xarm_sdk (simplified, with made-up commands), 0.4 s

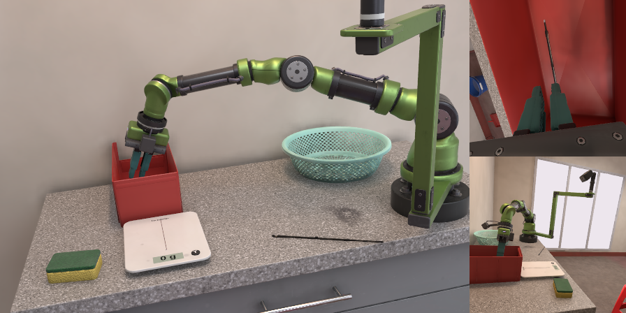R 623 291 97, 34 17 -92, -65 -66 -37, 13. Camera -221 1122 540, 52 -78 -34, -84 -53 -7
arm.set_servo_cartesian([622.9, 290.7, 96.9, -158.4, -6.6, -47.3])
arm.set_gripper_position(121)

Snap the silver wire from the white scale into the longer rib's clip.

arm.set_servo_cartesian([573.3, 307.5, 173.1, -163.8, -5.0, -46.7])
arm.set_gripper_position(1)
